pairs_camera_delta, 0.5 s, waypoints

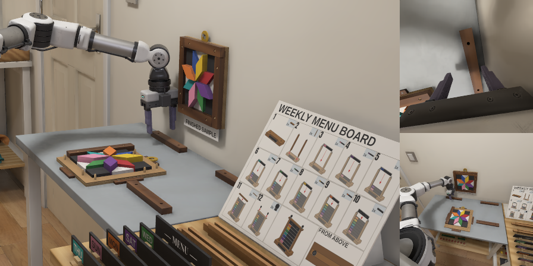R -120 -17 2055, 2 95 30, 87 -16 46, 68. Base. Camera 598, 4 -96 -27

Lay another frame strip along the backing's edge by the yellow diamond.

position x=+2 y=+7 z=+5 rotation rx=+0.4 ry=+0.5 rz=-0.1 | base forward=+0 left=+0 turn_left=+0.0
